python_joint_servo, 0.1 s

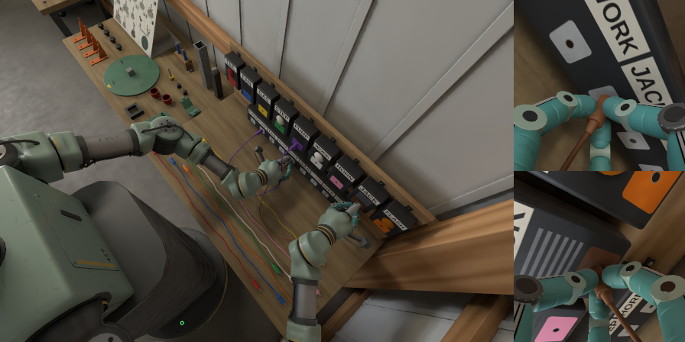R joints 44 51 -54 104 23 -58 -101, 665 -325 168, 92 -2 -38, -38 0 -92, 7, tips 0 -10 143, 11 5 145, -10 6 145. L joints 63 1 -99 70 22 -81 -58, 668 -59 47, 89 -1 -45, 45 0 89, 8, tips 0 12 144, 11 -5 145, -11 -5 144. Torso joints 415. Base. Camera 298 -285 894, 28 30 -91, 76 -65 2
right.servo_j([0.768, 0.896, -0.937, 1.807, 0.400, -1.020, -1.760])
right.gripper.move(0.007)
right.move_thumb(0.000, -0.010, 0.143)
right.move_index(0.011, 0.005, 0.145)
right.move_middle(-0.010, 0.006, 0.145)
left.servo_j([1.096, 0.012, -1.732, 1.214, 0.393, -1.406, -1.008])
left.gripper.move(0.008)
left.move_thumb(0.000, 0.012, 0.144)
left.move_index(0.011, -0.005, 0.145)
left.move_middle(-0.011, -0.005, 0.144)
torso.move(0.415)
base.move(0.000, 0.000, 0.000)

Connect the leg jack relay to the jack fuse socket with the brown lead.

right.servo_j([0.776, 0.888, -0.940, 1.786, 0.398, -1.004, -1.770])
right.gripper.move(0.028)
right.move_thumb(0.000, 0.014, 0.127)
right.move_index(-0.023, -0.013, 0.115)
right.move_middle(0.022, -0.014, 0.115)
left.servo_j([1.100, 0.006, -1.735, 1.185, 0.386, -1.382, -1.014])
left.gripper.move(0.025)
left.move_thumb(0.000, -0.013, 0.127)
left.move_index(-0.021, 0.013, 0.117)
left.move_middle(0.021, 0.012, 0.117)
